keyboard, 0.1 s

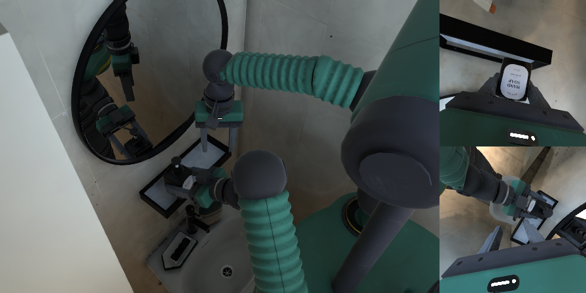R -3 790 649, -1 100 0, -100 -1 -4, 56. L -116 941 647, -76 43 49, -54 0 -84, 65. Base. Camera 2218, 0 77 63, 100 0 0

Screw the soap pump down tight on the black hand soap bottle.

R> d6 r2 w3 L> a7 f4 w4 q1 x10
